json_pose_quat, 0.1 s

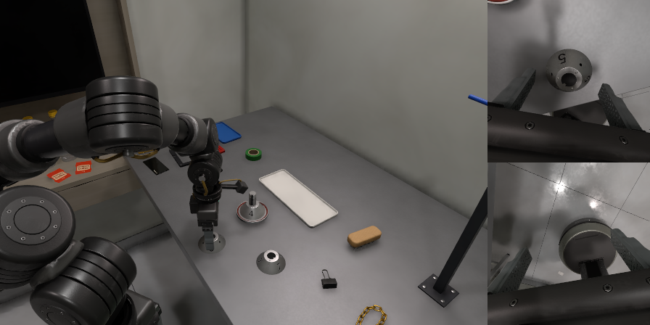R 523 67 184, 0 0 -100, 0 -100 0, 110. L 425 465 46, 0 0 -100, 42 -91 0, 88. Camera 745 -49 674, -33 76 -56, 92 40 0
{"right": {"position": [0.523, 0.067, 0.184], "rotation": [0.000, 1.000, 0.000, 0.000], "gripper": 0.110}, "left": {"position": [0.425, 0.465, 0.046], "rotation": [0.002, 0.976, 0.218, -0.001], "gripper": 0.088}}

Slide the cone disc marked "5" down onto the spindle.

{"right": {"position": [0.523, 0.068, 0.184]}, "left": {"position": [0.425, 0.465, 0.024], "rotation": [-0.003, 0.976, 0.217, 0.000], "gripper": 0.085}}
